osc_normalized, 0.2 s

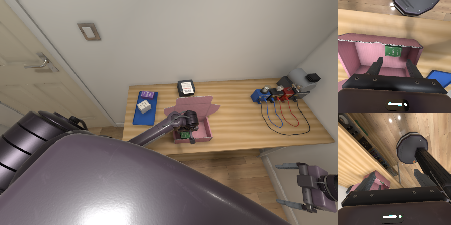R 323 -323 274, -4 34 -94, -100 -10 0, 110. L 435 88 90, 14 8 -99, -53 85 -1, 68. Head 27 58. Camera 115 29 807, 46 24 -85, 46 -89 0

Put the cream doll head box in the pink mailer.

[0.000, 0.000, 0.000, 0.000, 0.000, 0.000, -1.00, -0.105, 0.189, 0.152, -0.010, 0.009, 0.055, -0.65, 0.000, 0.000]
